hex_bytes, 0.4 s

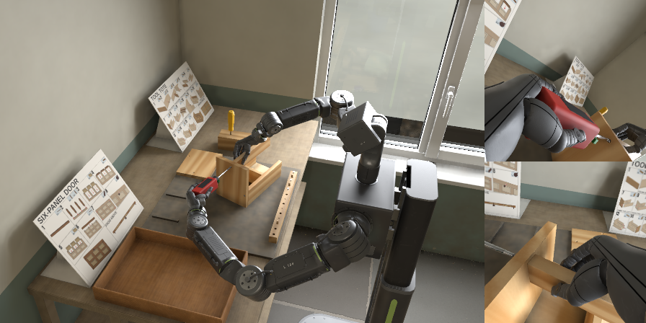R 8 1137 1580, -20 87 -46, -83 10 54, 12, tips 12 26 105, 18 50 105, 2 51 105, -11 50 102, -24 49 92. L -120 1122 1391, 55 0 84, 84 0 -55, 35, tips 16 -15 104, 15 -64 105, 2 -61 105, -11 -59 101, -23 -59 92. Base. Camera 2134, 1 58 81, 100 -2 0

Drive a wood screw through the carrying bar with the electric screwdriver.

800800800800800800FE3800800800800800800800800800800800800800800800800800800800800800BFF800800800800800800800800800800800800800800800800800800
